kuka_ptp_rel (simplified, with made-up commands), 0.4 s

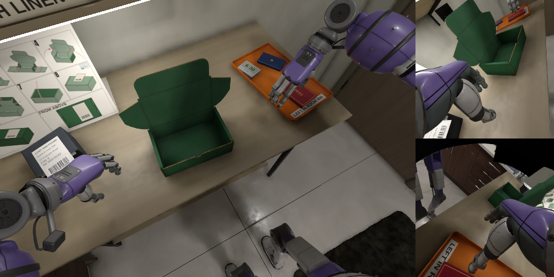R joints 62 42 -44 70 95 -93 -84, 469 -238 991, 0 0 -100, -21 98 0, 96, tips 15 -9 124, 21 101 126, 4 104 126, -12 103 122. L joints 28 64 -15 95 93 -64 -44, 440 340 1006, 6 -6 -100, -65 76 -9, 50, tips 15 -14 124, 21 -80 125, 4 -79 125, -12 -80 121. Torso joints 528. Base. Camera 198 179 1500, 43 -20 -88, -45 -89 -1

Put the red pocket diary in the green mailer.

R: PTP_REL {A1 -0.02, A2 -0.01, A3 -0.04, A4 0.45, A5 -0.08, A6 0.09, A7 0.42}
R: GRIP(95.4)
L: PTP_REL {A1 -0.24, A2 0.09, A3 0.21, A4 -0.26, A5 0.35, A6 0.03, A7 -0.44}
L: GRIP(51.0)
SET_base({forward 24.9, left -58.6, turn_left 0.14})
